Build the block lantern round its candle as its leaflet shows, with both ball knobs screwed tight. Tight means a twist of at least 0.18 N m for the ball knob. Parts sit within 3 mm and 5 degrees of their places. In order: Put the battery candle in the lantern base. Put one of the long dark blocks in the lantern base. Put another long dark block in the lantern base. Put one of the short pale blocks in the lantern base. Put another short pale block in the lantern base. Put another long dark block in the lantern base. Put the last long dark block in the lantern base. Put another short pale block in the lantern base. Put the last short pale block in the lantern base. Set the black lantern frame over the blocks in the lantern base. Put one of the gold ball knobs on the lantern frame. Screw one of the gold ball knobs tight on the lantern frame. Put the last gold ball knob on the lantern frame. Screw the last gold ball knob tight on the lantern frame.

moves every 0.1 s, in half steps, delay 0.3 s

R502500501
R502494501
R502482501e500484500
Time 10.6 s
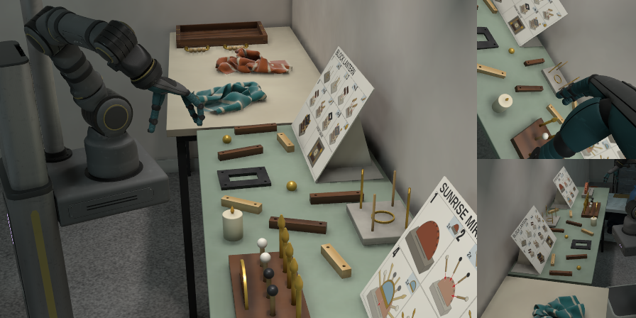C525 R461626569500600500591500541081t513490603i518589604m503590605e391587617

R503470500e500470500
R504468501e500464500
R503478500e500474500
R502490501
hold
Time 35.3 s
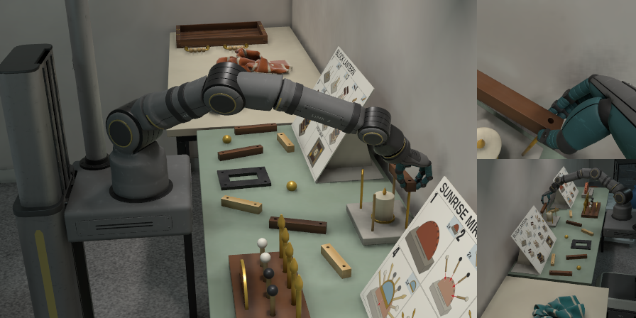C525 R590673589500595530600497508017t512523604i517552606m503553605e488610577

hold
R500500500
R501508498506500499500
R500520497510498500500
R500536497510498500500
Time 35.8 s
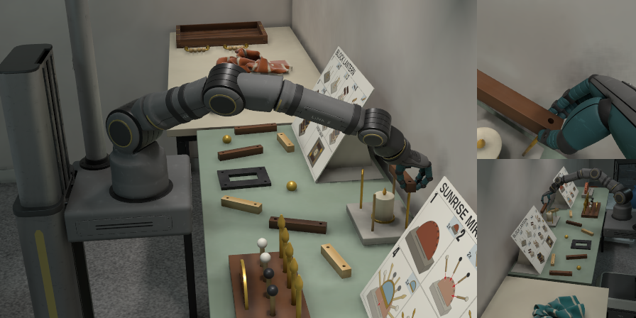C525 R590674589500595531600497508017t512523604i517552606m503553606e488611577

R500548497507500501500
R501558498
R500564500503500500500
R500566500
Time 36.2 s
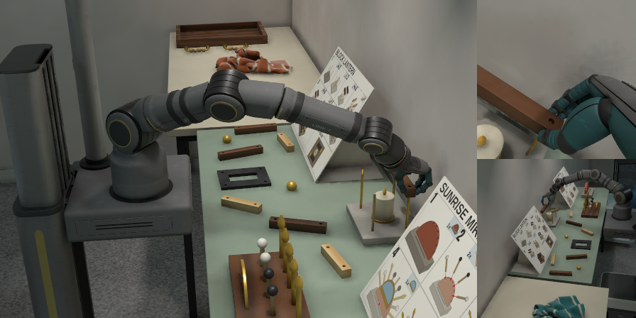C525 R590678589500594535600497508017t512523604i517552606m503553606e489613575

R498568499
R498562499
R500554500
R500540500503500500500
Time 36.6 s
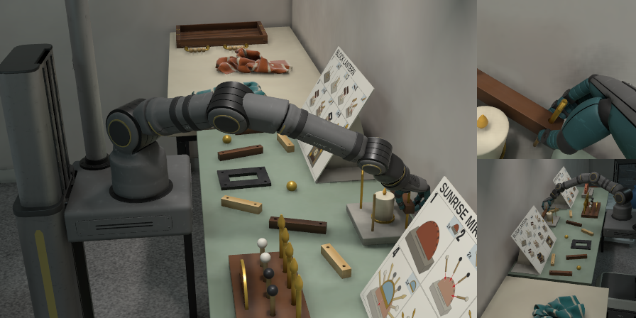C525 R590689589500593537600497508017t512523604i517552606m503553606e491619574

R500528500t501515496i500488496m500495498
Rt500505499i500496499m500498499
R498506499t500499500i500501500m500501500
Rt500499500i500502500
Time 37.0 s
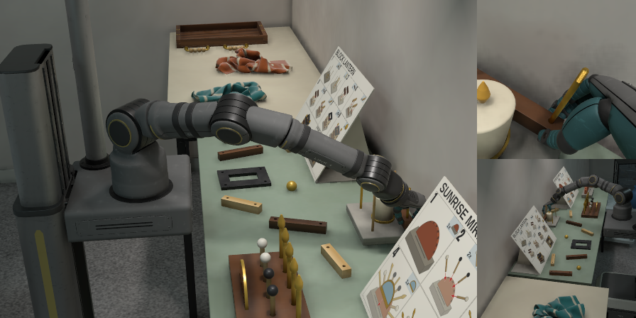C525 R590697589500593537600497508017t512523604i517552606m503553606e492626573

Rt500499500i500502500m500502500
R500500500t500498500i500502500m500503500
Rt500495500i500506500m500507500
Rt500495500i500507500
Rt501498500i501505499
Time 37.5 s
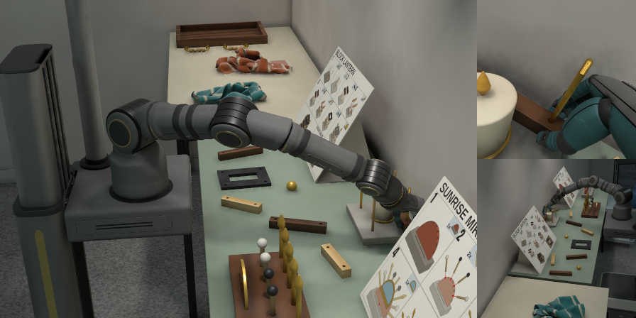C525 R590699588500593538600497508021t512521604i517554606m503554606e492627572

Ri501502499
Ri501500499m500500499
Rt500501500
hold
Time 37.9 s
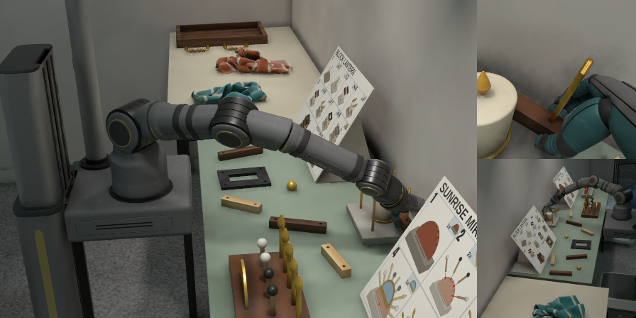C525 R590699589500593538600497508032t512517604i517561606m503561606e492627573

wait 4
R501498498
hold
hold
hold
R498486499
R498468499
R500434500
R500404500
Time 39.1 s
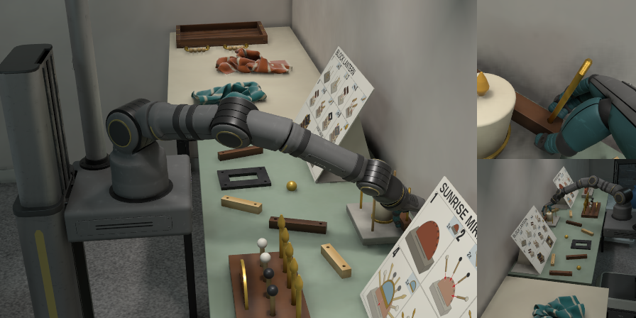C525 R590699588500593538600497508030t513518604i518561605m503561605e492627573

R500372500
R495356506500498500500t500498500i500502500m500502500
R479362532500486500500
R460384565499474502500t500498500
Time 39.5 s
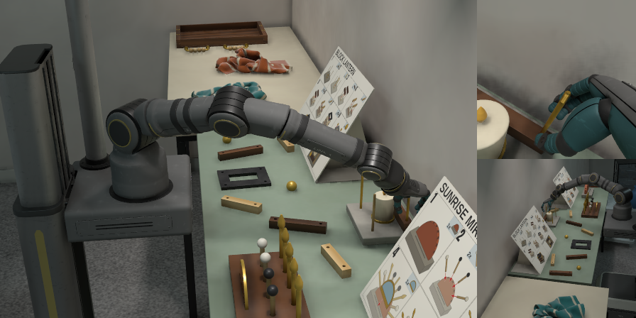C525 R590687588500593538600496508030t513518604i518561605m503561605e491621573

R439426597499460502500
R424462618499450502500
R415488632499444502500
R414498636499442502500
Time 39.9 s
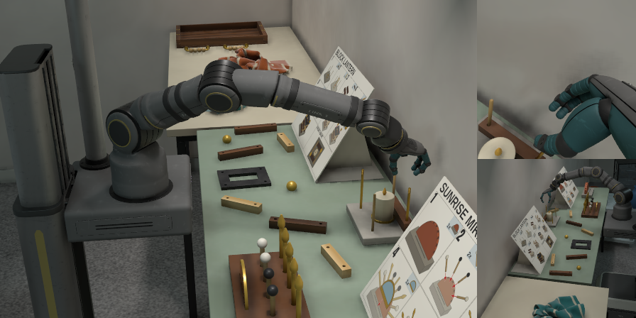C525 R586665595497593537599497517034t512516604i518563605m503563605e486608575

R413500638499442502500
R411500637499442502500
R411500637497442500500
R411500637498442499500e507496524
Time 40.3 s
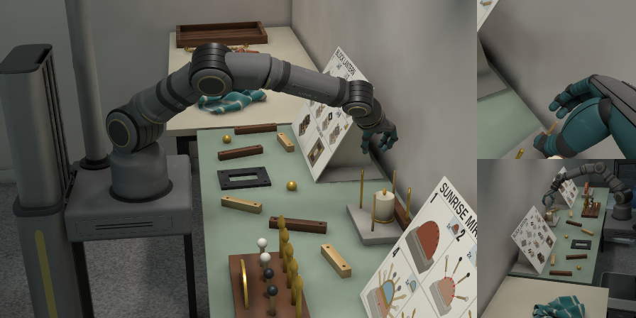C525 R573662614487593534590497543034t512516604i518563605m503563605e482600578

R413500638498442499500
R413500638500442500500
R411500637500442500500
R411500637500442500500
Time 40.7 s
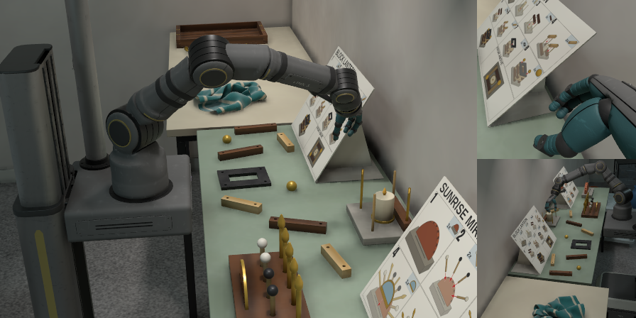C525 R556662640476594524567498574034t512516604i518563605m503563605e481597582

R411498637498442499500
R411498637498444499500
R411498637498444499500
R411498637498444499500
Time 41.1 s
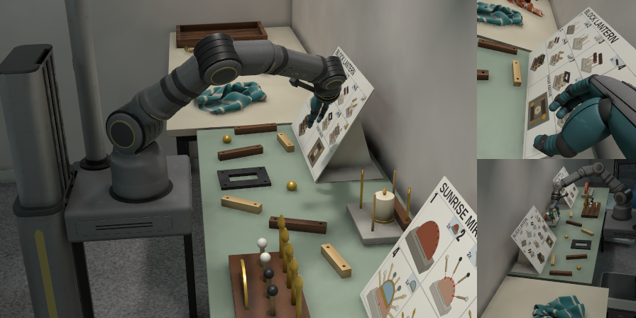C525 R540662664469594514538499593034t512516604i518563605m503563605e484598589

R410498635500444497500
R411500634500444497500
R412510632501446498500
R417530623501448498500
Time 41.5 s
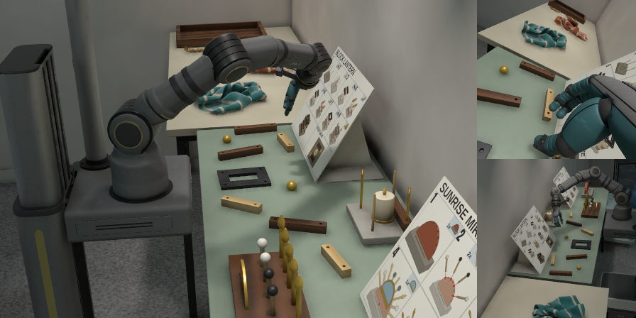C525 R525662687467595502505500600034t512516604i518563605m503563605e489602602

R437572593501462498500
R460612558501476498500
R483632524
R495626506
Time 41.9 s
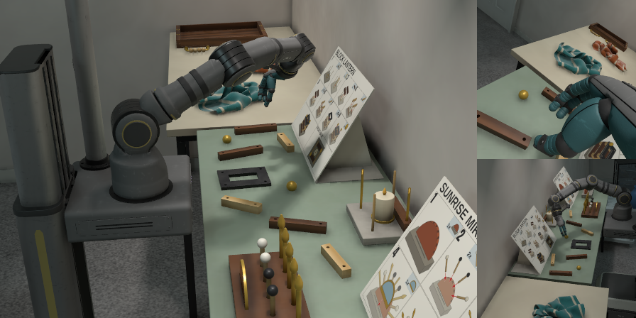C525 R510665709469595491472500596034t512516604i518563605m503563605e491611622

R498596499
R500564497
R500532497
hold
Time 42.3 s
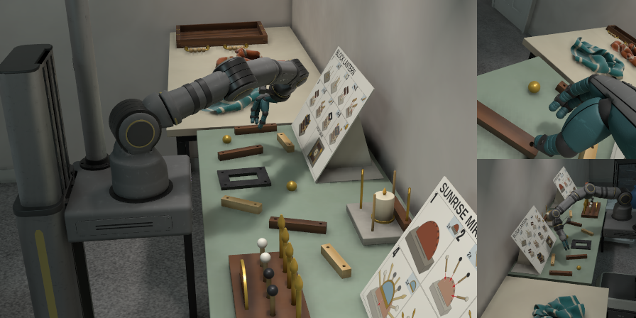C525 R507687715470595489465500594034t512516604i518563605m503563605e492623631

hold
R501498498
hold
hold
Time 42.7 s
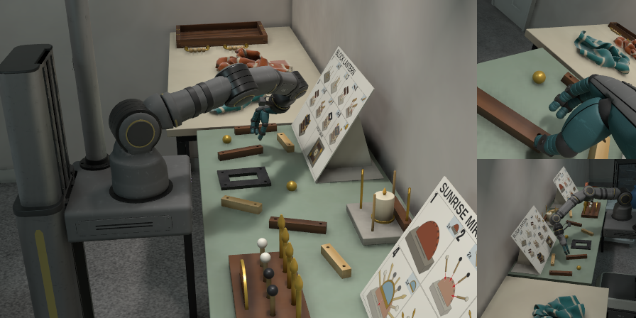C525 R506693715471595490466500594034t512516604i518563605m503563605e493627632

R500510500
R500524500498500499500
R500542500
R500552500
R500548500
R500540500
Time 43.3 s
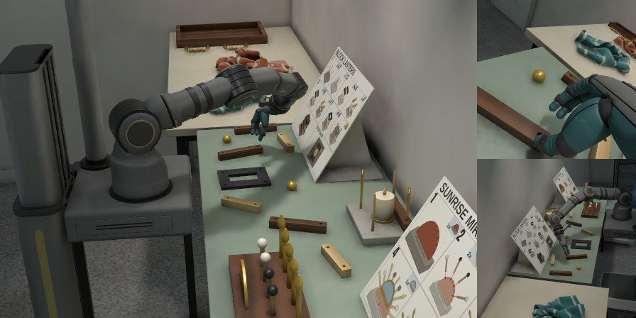C525 R507694715471595490466500594034t512516604i518563605m503563605e492628632

R500524497
hold
hold
Rt500503500i500498500m500498500
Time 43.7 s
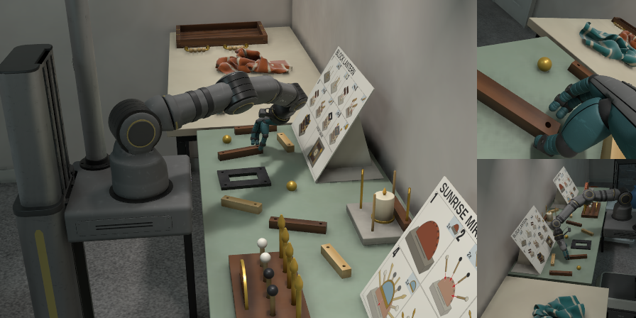C525 R506703715471595489466501594034t512516604i518563605m503563605e492633634

Rt500509500i500492500m500492500
Rt500512500i500489500m500489500
Rt500511500i500489500m500489500
Rt500502499i500499500m501500500
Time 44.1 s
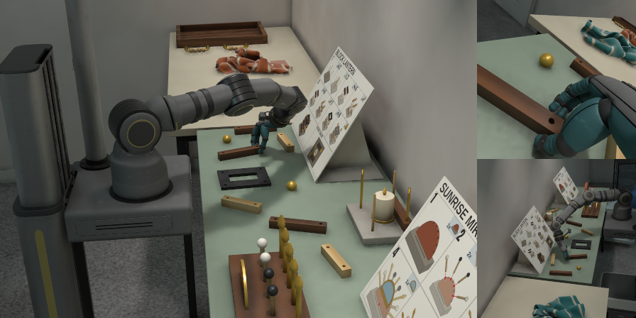C525 R506704715471595489466501594034t513516604i518562605m503562605e492634634

Rt501510496i499497498m500500498
Rt502518493i499492496m500497497
Rt502518493i499489496m500495497
R500496500t502517494i500488496m500493498
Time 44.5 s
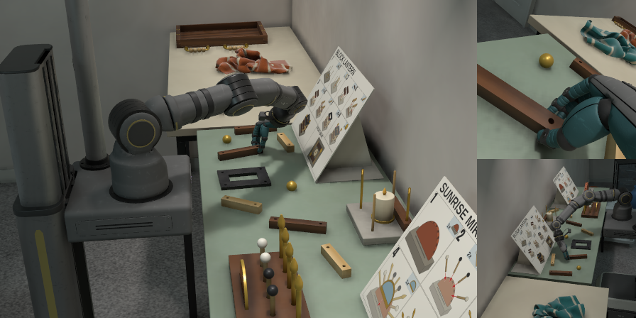C525 R506704715471595489466501594019t512523605i518555606m503555606e492634634

R500488500
R500478500
R500460497m501493498
R501446498
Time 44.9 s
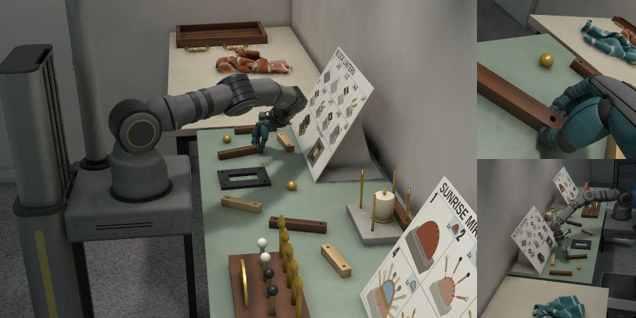C525 R506704715471595489466501594017t513526603i518555605m503556605e492634634

R501448498
R500458500
R498476499
hold
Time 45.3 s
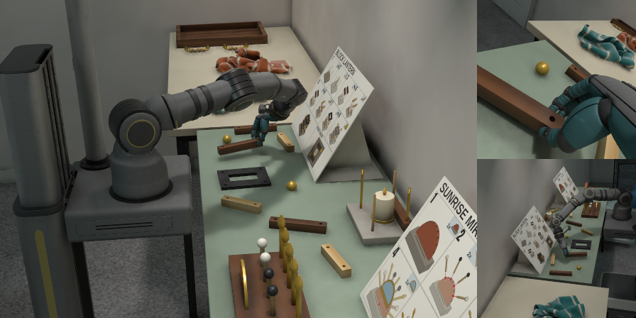C525 R507699715471595489466501594017t513526604i518555605m504555605e492630633

R500496497
hold
hold
hold
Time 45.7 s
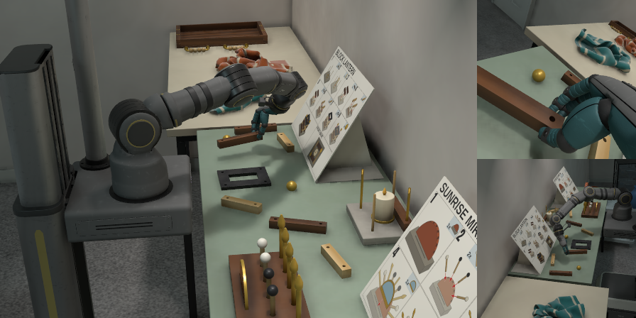C525 R507694715471595489466501594017t513526604i518555605m504555605e492627633

hold
hold
R501498496
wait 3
R503496487500504500500
R507492469500510500500
R515486437502520501500e521456424
R521478408502532501500e519436394
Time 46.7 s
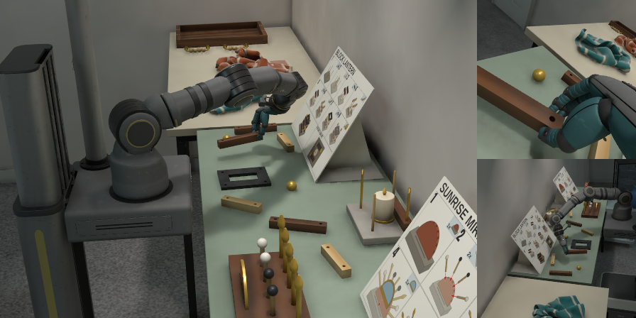C525 R507694715471595489466501594017t513526604i518555605m504555605e492627632

R529474379502542501500e508422367
R532470360500550503500e490414357
R536470349500554503500e473418359
R539468346500556503500e457424366
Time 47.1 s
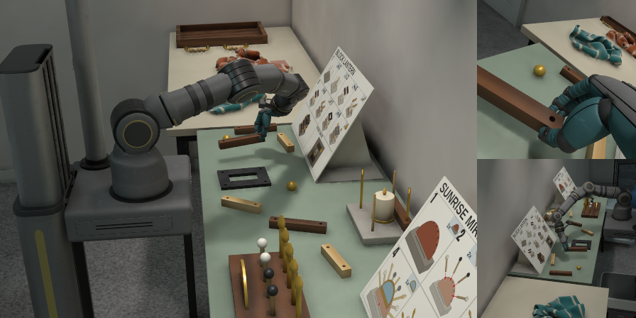C525 R509692707470595492476500597017t513526604i518555605m504555605e495621622

R541470345499556502500e445434378
R545470348499556502500e437444391
R550470350500556503500e432452406
R556470352502556501500e429460419
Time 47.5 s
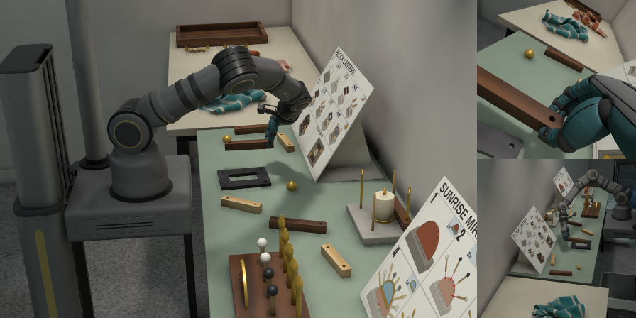C525 R515687682469595503507499600017t513526604i518555605m504555605e492606598

R562470355502556501500
R567470358500556500500
R571472359500558500500
R576472363502558501500
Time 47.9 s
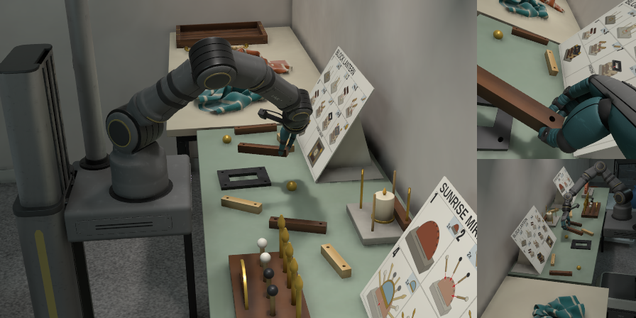C525 R523682657471595514540499592017t513526604i518555605m504555605e480597580

R579472366502556501500
R584472369500556500500
R587474372500556500500
R591474373501556498500
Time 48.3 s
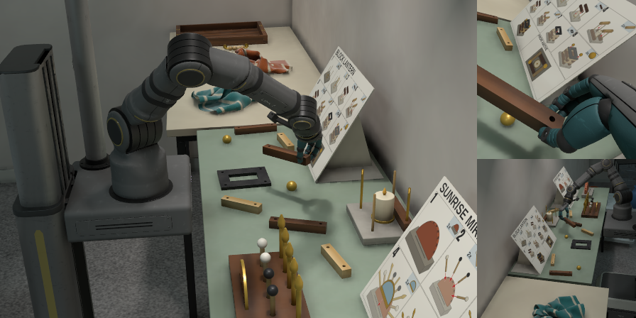C525 R536677633478595523569498573017t513526604i518555605m504555605e470593571

R594474376501556498500t501516495m500493497
R596474380501554498500
R589478392500550500500
R579480407500544500500
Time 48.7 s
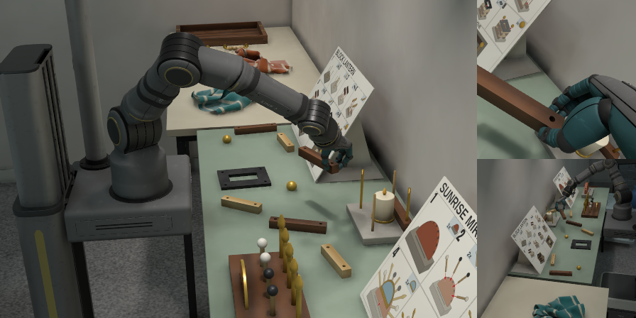C525 R551672611487594530589498546017t513526604i518555605m504555605e467593569

R559486432498534499500
R540490455500522497500
R522494477500512497500
hold
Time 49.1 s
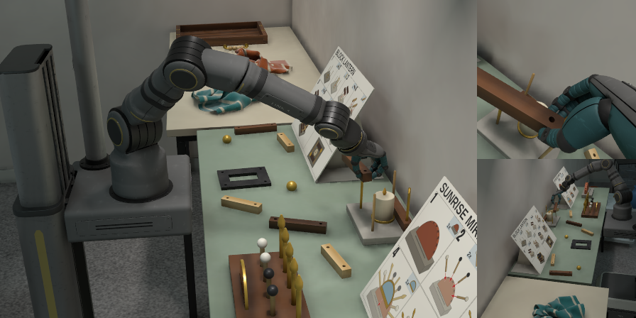C525 R566668591496594534598498517017t513525604i518554605m504555604e471595570

hold
hold
hold
hold
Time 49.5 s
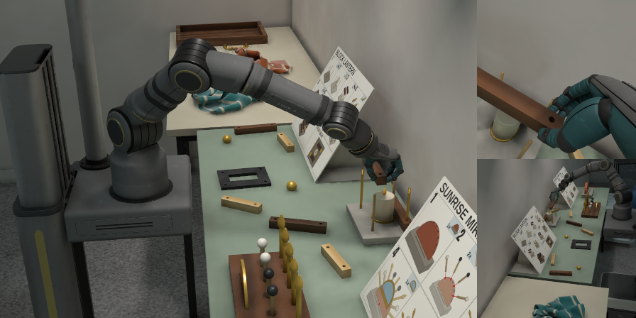C525 R572667585501594534600497507017t513525604i518554605m504555604e473596571

hold
R499500502
hold
hold
R500500500
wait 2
R496508502503500503500
R492518504503500505500
R488526505505500507500
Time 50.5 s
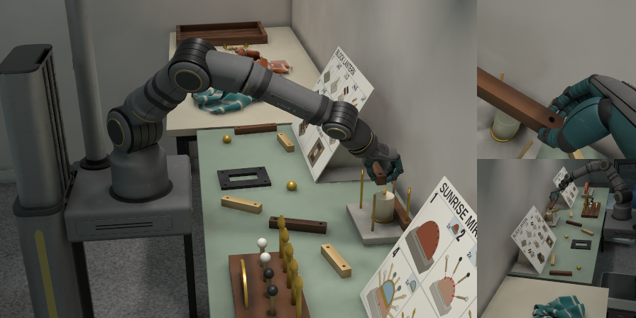C525 R572667586501594533600497507017t513525604i518554605m504555604e473596571

R489528507503500505500
R492528504
R496526502502500501500
R499522502
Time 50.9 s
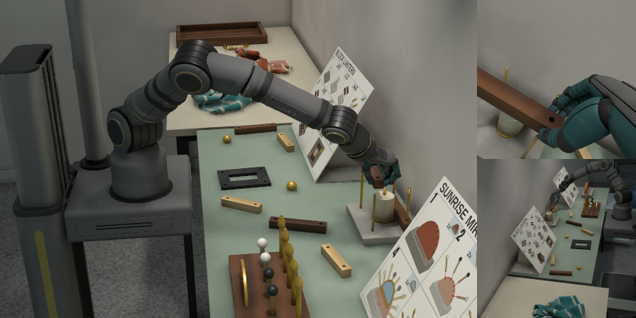C525 R570670586498594535600499507017t513525604i518554605m504555604e473597570

R500518500
R500512500
hold
hold
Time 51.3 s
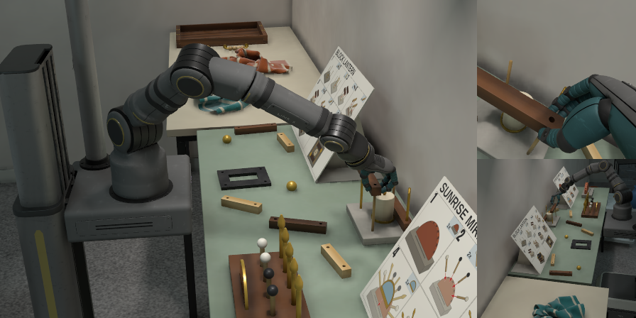C525 R569674587498593536600500507017t513525604i518554605m504555604e474598569

hold
R500508500499500502500
R502518501497500500500
R502534501
R499548502
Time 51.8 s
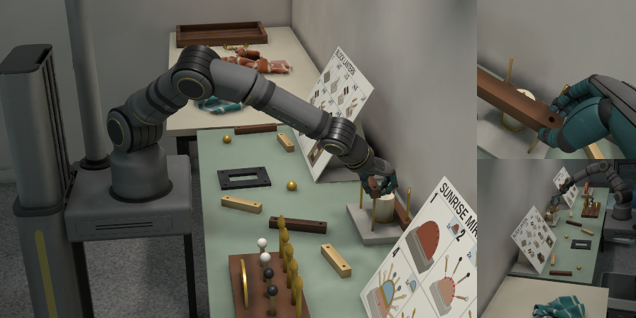C525 R569676587497593536600500507017t513525604i518554605m504555604e474599569

R500558500
R500562500
R500562500
R498560499
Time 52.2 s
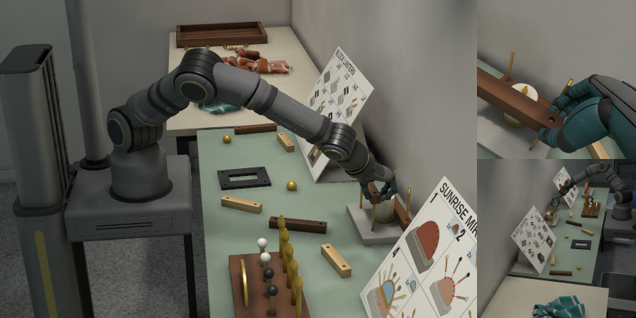C525 R570681587497594535600500507017t513525604i518554604m504555604e476601568

R498554499
R500546500
R500534500502500501500
R500524500t501513496i499492498m500496499
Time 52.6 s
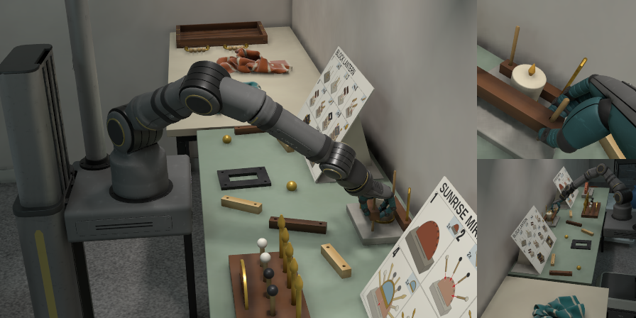C525 R569692587497594535600500507017t513525604i518554604m504555604e479607566

R500512500503500500500t500505499i500497500m500499500
R500506500t500499500i500501500m500501500
Rt500499500m500501500
Rt500498500i500502500m500502500
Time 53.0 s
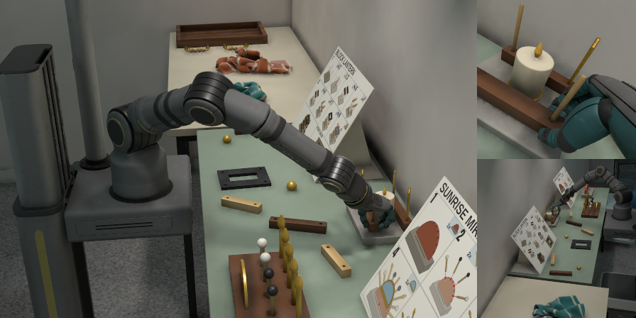C525 R569698587497593535600501507017t513525604i518554605m504555604e480611564

R500500500t500498500i500502500m500502500
Rt500497500i500503500m500503500
Rt500496500i500502500m500501500
Rm500501500
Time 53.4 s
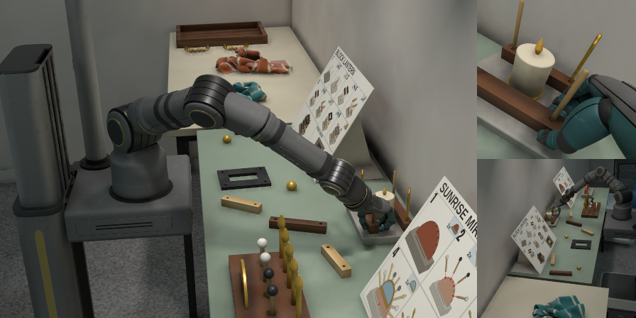C525 R569699587497593536600500507021t513523604i518556605m503557605e480612563

Ri500501500m500501500
hold
Ri500501500
Rm500501500
hold
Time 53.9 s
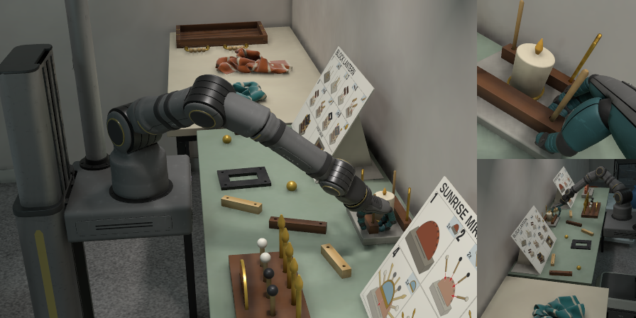C525 R569699587497593536600500507028t512519604i518559605m503560605e480612563

Ri500501500
hold
R500496500
R500486500
R500466500
R500432500
R500400503502498501500t500497500i500502500m500503500
R503370513499488502500
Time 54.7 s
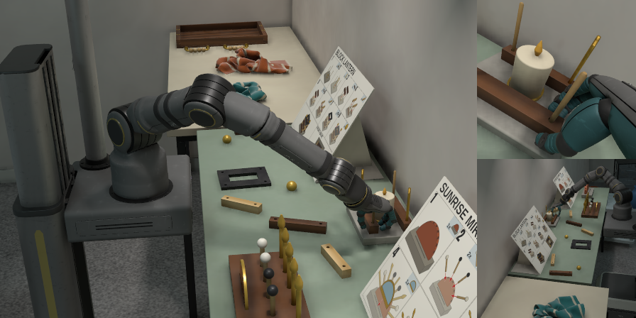C525 R569699587497593536600500507030t512519604i518561605m503561605e480612564

R507358529500472503500
R510374560499444504500
R511400587498420506500
R499428605495404506500
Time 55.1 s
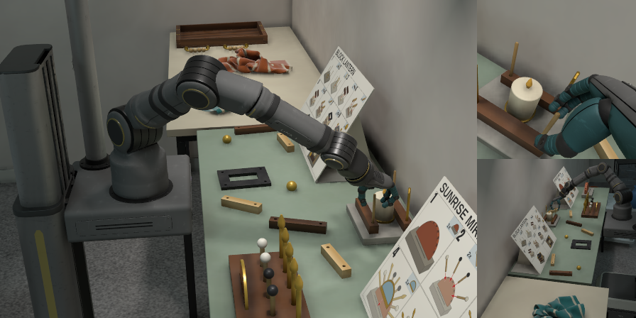C525 R570681588496593536599501511034t512516604i518562605m503563605e477603567

R484440611495398506500
R460446612495396506500
R440446611493396505500
R423446610493396502500
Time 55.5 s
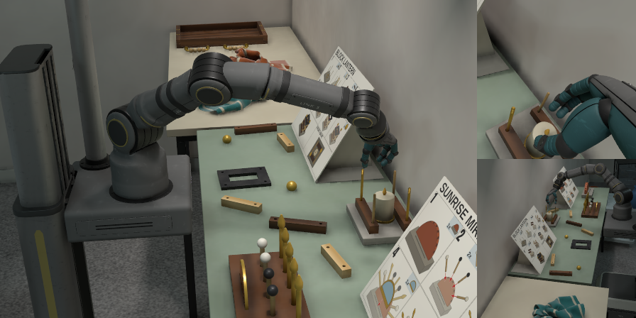C525 R570664602478594528584504554035t512516604i518563605m503564605e482604573

R410446607493398502500
R405450600493404502500
R407456589494414501500
R423466566496436502500
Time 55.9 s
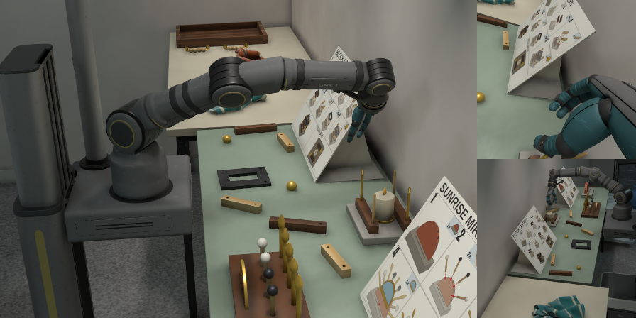C525 R560654621466594505537509592035t512516604i518563605m503564605e490609584

R445476542497456500500
R469488522499478502500
hold
hold
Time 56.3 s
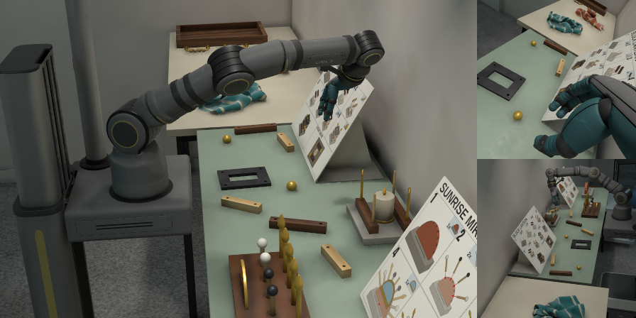C525 R546648634468594487494512599035t512516604i518563605m503564605e491606593

hold
hold
B502507500
B506519499
R502500504 B510534499
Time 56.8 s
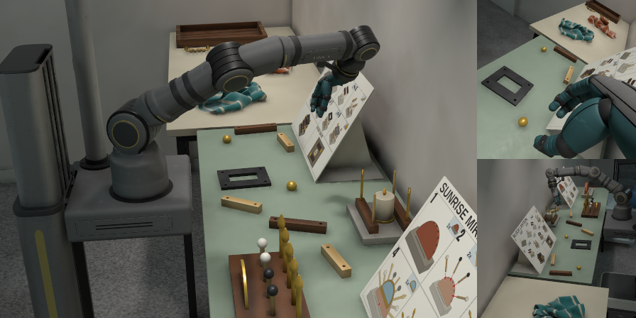C525 R542646636468593483484512598035t512516604i518563605m503564605e490604594

B514546499
B516554499
B518559499
B518561499
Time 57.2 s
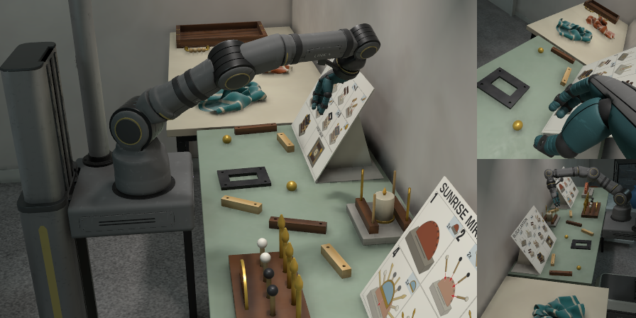C525 R544646643468593484485512598035t512516604i518563605m503564605e492604601

B518559499
B516553499
B513543500
B509531500
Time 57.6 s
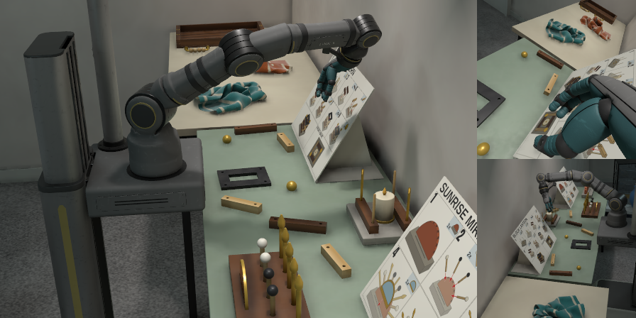C525 R549646664468593483485512598035t512516604i518563605m503564605e497604625

B505516500
hold
hold
hold
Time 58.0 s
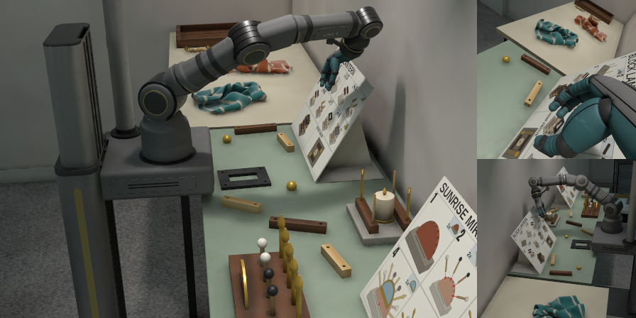C525 R554646686468593483485513598035t512516604i518563605m503564605e501604644

R500500503500498500500
hold
hold
R500500500
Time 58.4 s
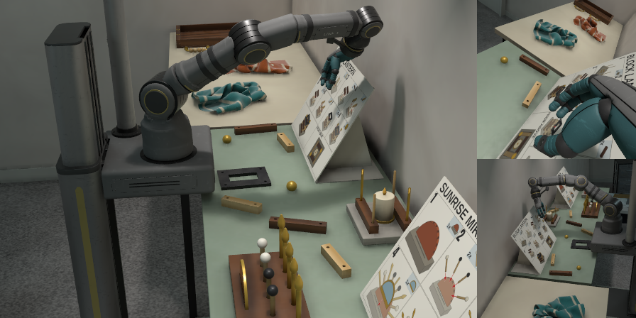C525 R554646687468593484485512598035t512516604i518563605m503564605e502604645

R494506508500492500500
R488514521498482499500
R476532542498462499500
R464548563497442497500
